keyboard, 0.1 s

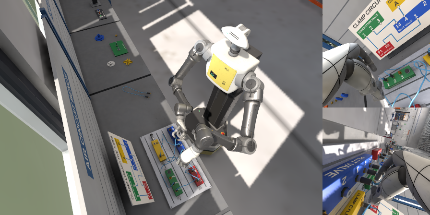R 113 1308 567, -57 50 -65, 75 0 -66, 7, tips 17 34 122, 18 68 124, 7 47 77, -11 43 70. L 145 1122 337, 6 99 -12, 86 0 50, 15, tips 16 -29 122, 18 -73 123, 7 -47 80, -11 -43 72. Base. Camera 1406, 0 84 54, 100 0 0

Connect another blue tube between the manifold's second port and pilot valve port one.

R> z8 thumb 0 2 0 L> d6 f10 s1 k6 l4
